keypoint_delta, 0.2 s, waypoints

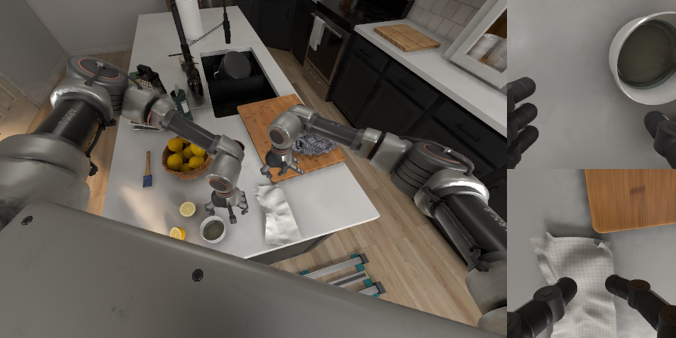R 84 605 383, 0 100 0, 96 0 27, 23, tips 0 -21 144, 23 102 130, 0 19 147, -23 100 132. L -94 636 253, -7 100 -1, -97 -8 -25, 90, tips 0 54 145, 23 -54 146, 0 -54 147, -23 -54 147. Base. Head 15 56. Camera 723, 0 83 56, 100 0 0

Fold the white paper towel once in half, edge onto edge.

R481514487496500499504500501t500499501i500501500m500501500r500503497 L473494500494498496502502500t500501500i500500500m500500500r500501500 B500500500
